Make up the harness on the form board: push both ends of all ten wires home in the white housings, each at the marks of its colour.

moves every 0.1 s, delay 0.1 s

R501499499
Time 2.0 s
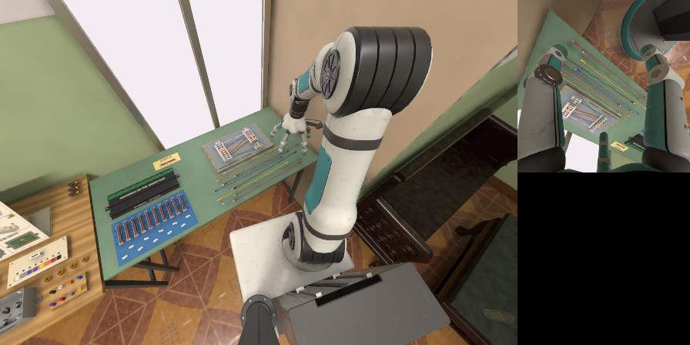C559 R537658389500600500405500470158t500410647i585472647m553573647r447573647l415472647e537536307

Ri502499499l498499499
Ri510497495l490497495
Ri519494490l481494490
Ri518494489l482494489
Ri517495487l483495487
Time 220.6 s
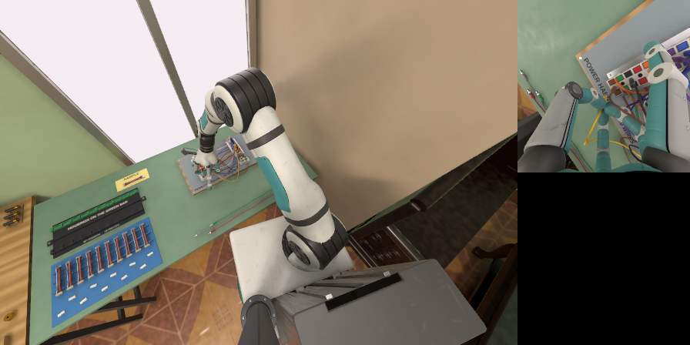C559 R438687362483596476578528555003t500491633i590471645m506506632r493508633l411471645e496556322

R497463502508500492500
R487470516510500491500t500506496m497497497
R475482525509500491500t500506495r505495495
R467495530507501492500
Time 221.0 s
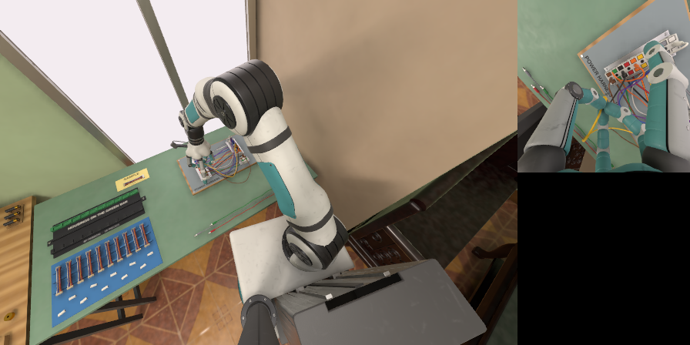C559 R432675368495599488581511558003t500492633i590471645m506506632r493508633l411471645e494553317

R466505530506501493500m496496496r505494495
R471512526504500494500t500507495
R483524516499500495500
R496534506496500496500
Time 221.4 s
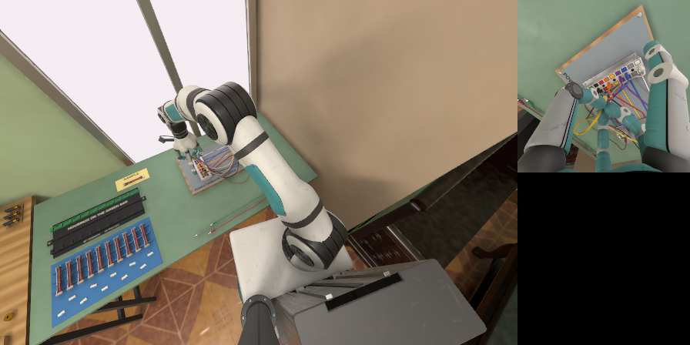C559 R420681379505600492582500557002t500492633i590471645m506506632r493508633l411471645e483569324

R506531504496500497500r506494494
R510521505
R508510503
R504503500
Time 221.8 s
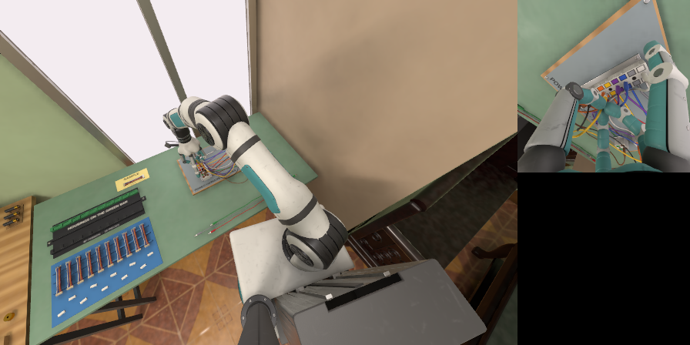C559 R423691381508599489582500557002t500492633i590471645m506506632r493509633l411471645e481576328

hold
hold
R499503501
R498507503
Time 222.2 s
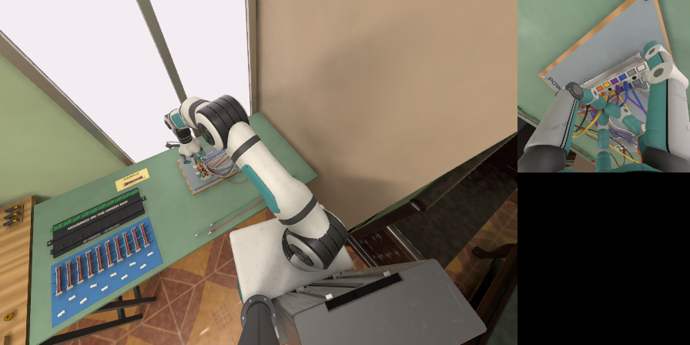C559 R422692381508599489582500557002t500492633i590471645m506506632r493509633l411471645e481576328

R498508502
R500508500
R501506501
R502504502
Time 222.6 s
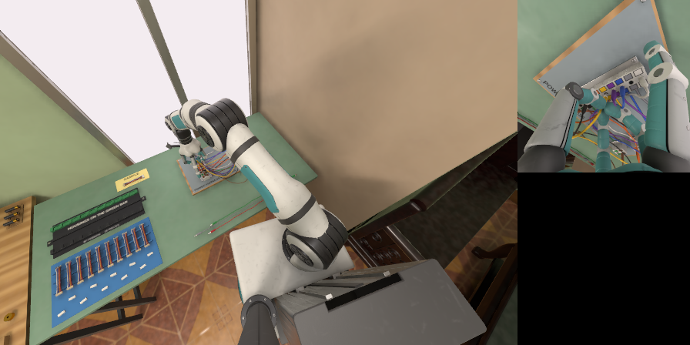C559 R422694383508599489582500557002t500492633i590471645m505506631r493508633l411471645e480579329

hold
hold
R501503500
hold
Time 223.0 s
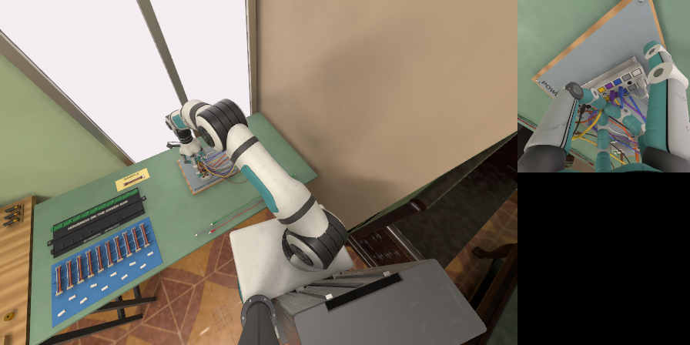C559 R422694384508599489582500557002t500492633i590471645m505506631r492508633l411471645e480580330

hold
R502504499t500509492i501500500m495494495r507493493l498499500
R502506499t500515486i503499499m492490490r511488488l496499499
R502508499t500519481i502500499m489486485r513484483l498499499
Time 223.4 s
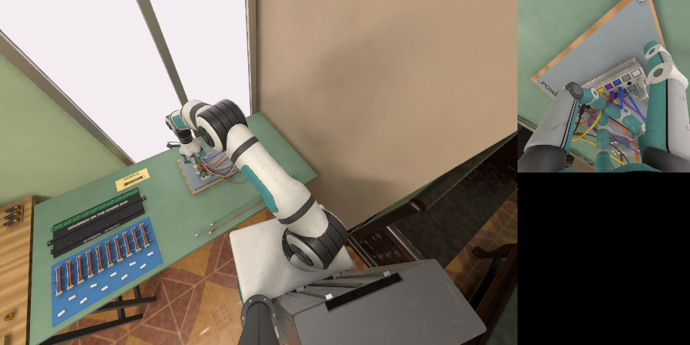C559 R422695384508599489582500557002t500492633i591470644m505506631r492508633l408470644e480580330

R502509498i499500500l501500500
R502510498
R502511498i498501501l502501501
R503511498
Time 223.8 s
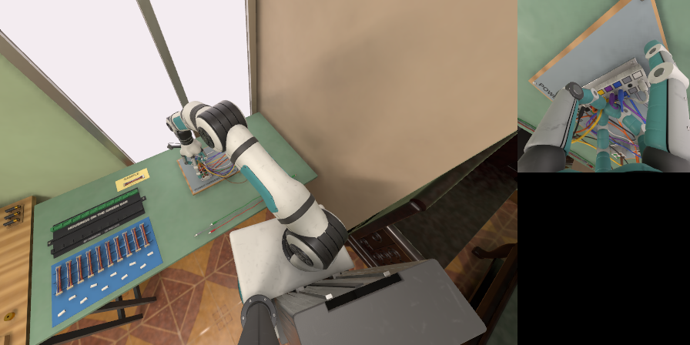C559 R421696384508599489582500557003t500492633i590471644m505506631r492508633l410470644e479581330

R503513498
R503514498
hold
hold
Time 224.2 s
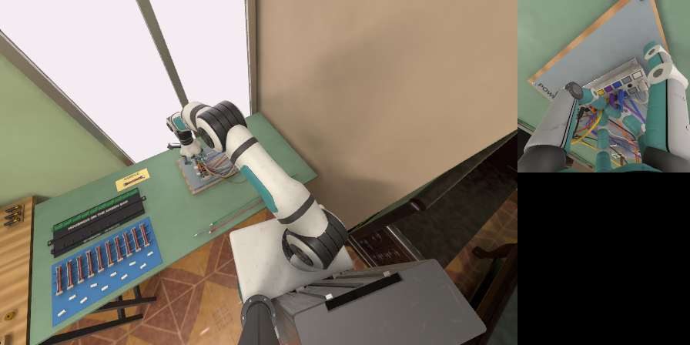C559 R421696384508599489582500557003t500492632i589471645m505506631r492508633l410471645e479581331

R503512497t500517483i502499499m490487487r512485485l498499499
R503509497t500508491i511496494m496495494r507493492l489496494
R503506497t500497498i513495492m502503500r501501498l483494490
R502503497t500493500i517495489m505507502r498505500l485495490
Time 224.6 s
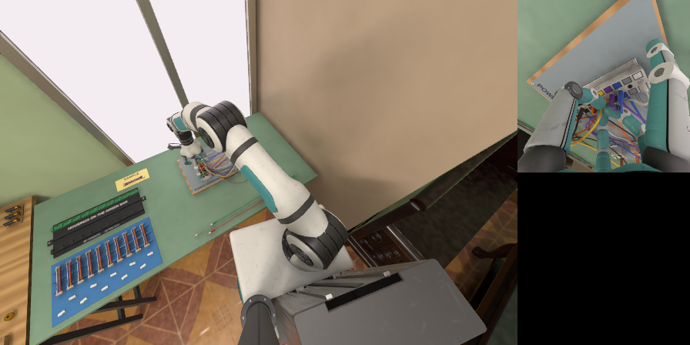C559 R422697384508599489582500557003t500491631i598468640m505507629r492508631l400467640e479581330

Rt500492502i514495489m505508504r498506502l489496491
Ri510497492m505507504l496499496
R502500499t500498501m504505503r498504503
Ri504499496r498503502
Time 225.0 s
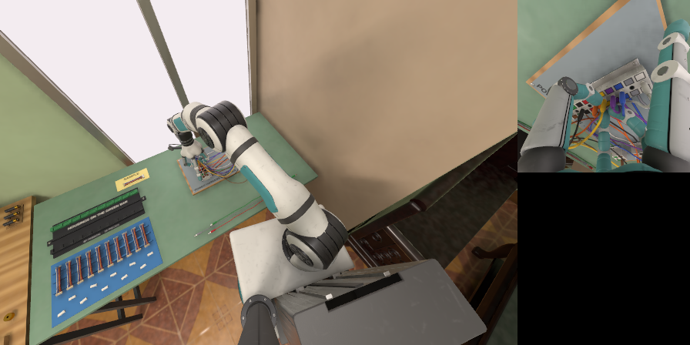C559 R422698383508599489582500557017t500483633i611464631m509514632r491514632l394466635e479581330

Rt500501500i502499498m503503502r498502502
Rm502501502
R501493499m501501501r498500501l495498496
R501478499503500502500m500500501
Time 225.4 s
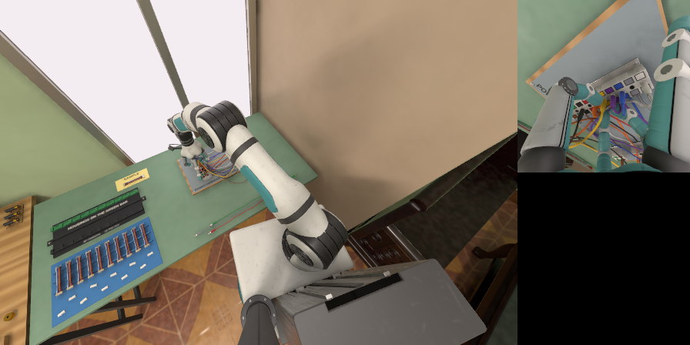C559 R422697383508599489582500557020t500484633i613463629m511516634r490515634l394466635e480580330

R503463498506500504500m500499500r499499500
R506452498507501505500m499498499r500497499l496499497
R516456497507506505500r501498499l496499496
R537473496504515503500m498498499r502498499
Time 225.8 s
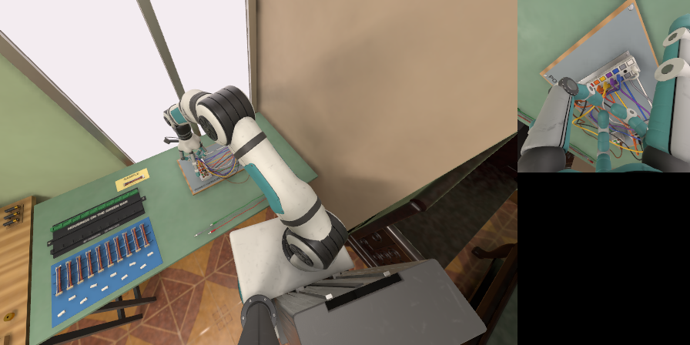C559 R425680383501600499584500554018t500484633i613463629m511514634r489514634l390464631e487563323

R556489494502522501500
R564498493500525500500m499499499
R564500492500526499500
R564501492500526499500
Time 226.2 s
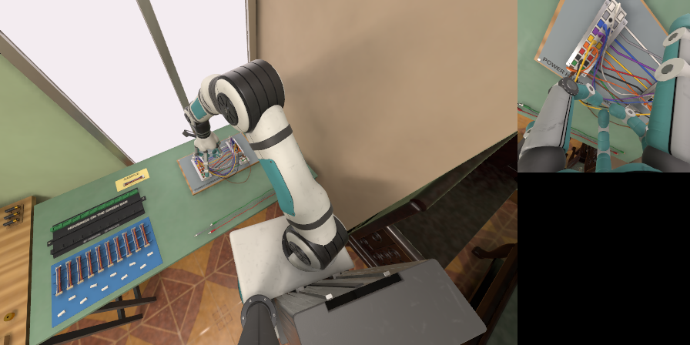C559 R450677380500600500598500521016t500484633i613463629m509513633r491513633l388463629e501550318

R564501492500526500500
R564501492500526500500
R564501492500526499500
R564502492500526499500
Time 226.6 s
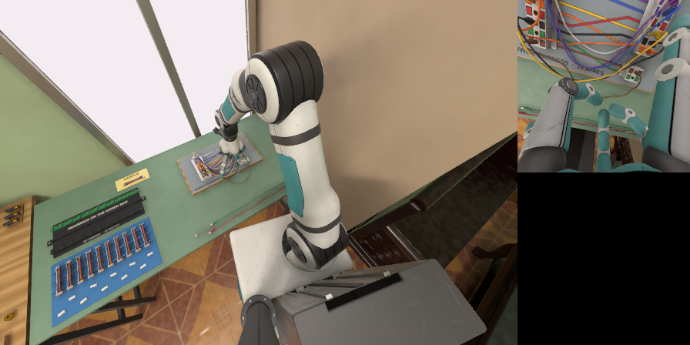C559 R481678376500600500597500476016t500484633i613463629m509513633r491513633l388463629e514543315

R564502493499526499500
R564501493499526499500
R564501493500525499500
R564501492500525499500
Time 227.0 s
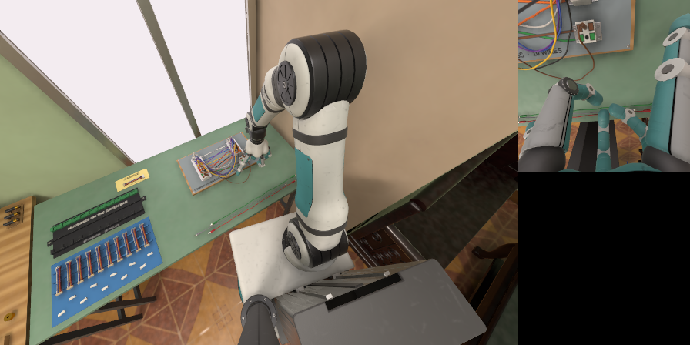C559 R506679374500600499583500445016t500484633i613463629m509513633r491513633l388463629e525538312

R563504492500525499500
R560510493500524499500
R555518494500521499500
R547527495500516499500
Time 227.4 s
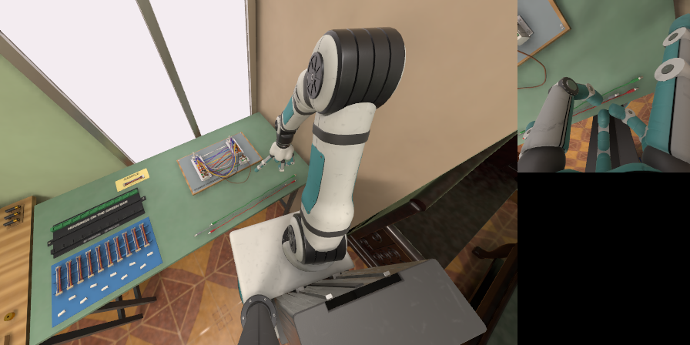C559 R531684371499600500558500419016t500484633i613463629m509513633r491513633l388463629e535538313

R538531496500512499500
R529528497500509499500
R519520498501506499500
R509510499501503500500
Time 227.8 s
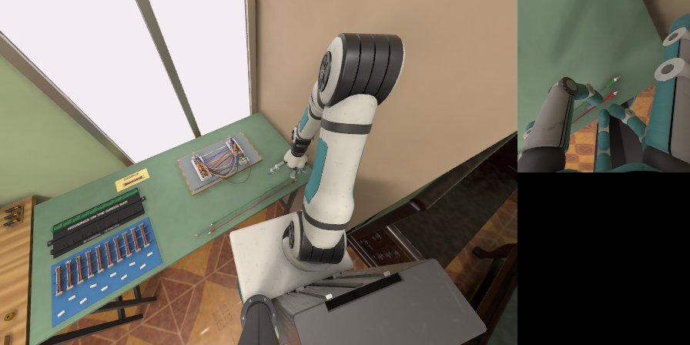C559 R544695370500600500545500411016t500484633i613463629m509513633r491513633l388463629e540543321

hold
hold
hold
hold
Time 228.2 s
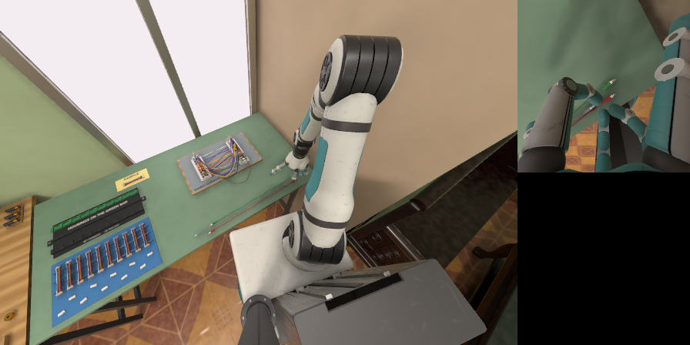C559 R545696370500600500545500411016t500484633i613463629m509513633r491513633l388463629e541544322

R501510499496496498500
R500520500493493496500
R500526500492493495500
R500525500493493495500
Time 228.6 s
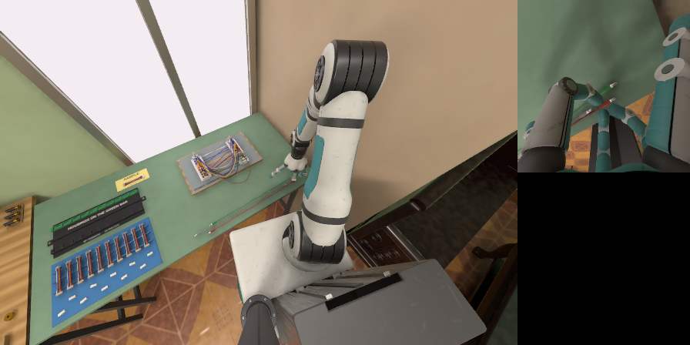C559 R545704370505600492551490415016t500484633i613463629m509513633r491513633l388463629e540550330

R500520499
R500513500499499499500
R500506499500500500500
Ri499501501
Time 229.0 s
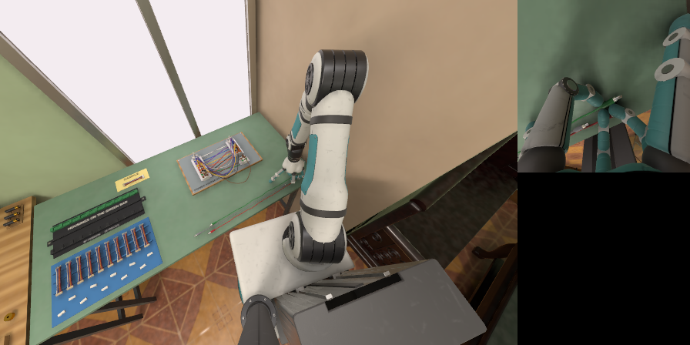C559 R545710370508599488554486417015t500485631i613463629m509513633r491513633l387464629e539555336

hold
Rt500500502i499500500m499499500r501498500
Rt500503502m497496500r503496500
Rr503496499
R501501498t500503501m497496500r503495499
